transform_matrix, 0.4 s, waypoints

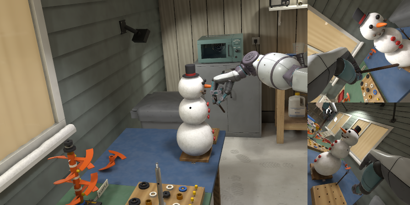R 723 -216 292, 52 30 -80, 56 59 58, 41, tips 21 16 153, 21 101 155, 9 54 93. L 684 333 394, 31 30 -90, -95 20 -25, 0, tips 21 -48 153, 25 -69 155, 9 -56 79. Base. Camera 484 1828 914, 31 -90 -32, -95 -30 -10
right matrix: -0.642 0.564 0.518 0.723 0.754 0.585 0.298 -0.216 -0.135 0.582 -0.802 0.292; gripper: 0.041; thumb: 0.021 0.016 0.153; index: 0.021 0.101 0.155; middle: 0.009 0.054 0.093
left matrix: -0.105 -0.946 0.305 0.684 -0.932 0.201 0.303 0.333 -0.348 -0.253 -0.903 0.394; gripper: 0.000; thumb: 0.021 -0.048 0.153; index: 0.025 -0.069 0.155; middle: 0.009 -0.056 0.079
base: 0.000 0.000 0.000

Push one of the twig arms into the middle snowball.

right matrix: -0.482 0.672 0.562 0.728 0.875 0.403 0.268 -0.138 -0.047 0.621 -0.782 0.255; gripper: 0.020; thumb: 0.021 0.031 0.153; index: 0.022 0.083 0.155
left matrix: 0.012 -0.982 0.188 0.770 -0.966 0.037 0.257 0.368 -0.259 -0.184 -0.948 0.407; thumb: 0.023 -0.056 0.151; index: 0.026 -0.062 0.152; middle: 0.009 -0.055 0.079
